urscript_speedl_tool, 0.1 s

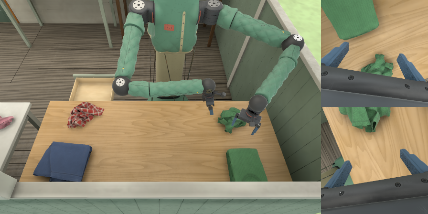R 341 1094 780, 29 96 0, -8 3 -100, 110. L 492 1052 588, -8 98 -15, -85 1 52, 110. Base. Camera 2116, 0 82 57, 100 -1 0

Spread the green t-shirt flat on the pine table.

speedl(in_tool([0.000, 0.000, 0.000, 0.00, 0.00, 0.00]), a=5) # right
rq_move(0) # right
speedl(in_tool([-0.013, -0.001, 0.024, -0.11, -0.05, 0.68]), a=5) # left
rq_move(1) # left
set_base([0.000, 0.000, 0.00])
